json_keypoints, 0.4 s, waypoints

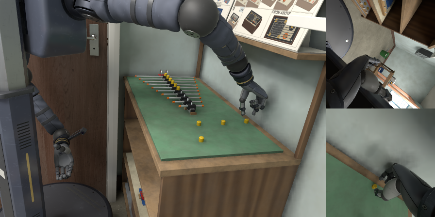R 454 -624 853, 0 0 -100, 77 -64 0, 16, tips 15 25 124, 15 69 125, 7 43 74, -10 40 66, -21 39 60. L 0 -103 621, -67 -57 48, 5 61 79, 96, tips 15 12 123, 21 -106 124, 4 -106 125, -13 -107 122, -28 -104 102. Base. Camera -488 -865 1217, 77 51 -38, 58 -81 9
{"right": {"points": [454.2, -623.8, 973.3, 440.2, -612.1, 853.3, 468.1, -635.4, 853.3], "thumb": [14.9, 24.8, 124.4], "index": [15.2, 69.3, 125.3], "middle": [6.7, 43.1, 74.4], "ring": [-9.5, 40.0, 66.0], "little": [-21.4, 39.2, 59.7]}, "left": {"points": [79.9, -35.2, 563.4, 2.4, -67.8, 666.8, -3.1, -138.8, 575.2], "thumb": [15.0, 12.0, 123.1], "index": [21.1, -105.7, 124.2], "middle": [4.0, -106.2, 125.3], "ring": [-12.6, -106.9, 121.5], "little": [-28.1, -104.4, 102.2]}, "base": [0.0, 0.0, 0.000]}

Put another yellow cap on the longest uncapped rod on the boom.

{"right": {"points": [453.4, -622.9, 946.8, 443.5, -614.7, 826.9, 462.7, -631.0, 826.8], "thumb": [15.0, 32.7, 124.4], "index": [15.3, 61.1, 125.4], "middle": [6.7, 43.2, 74.6], "ring": [-9.5, 39.9, 66.0], "little": [-20.8, 39.4, 59.1]}, "left": {"points": [79.9, -35.1, 563.3, 2.5, -67.7, 666.7, -3.0, -138.8, 575.2]}}
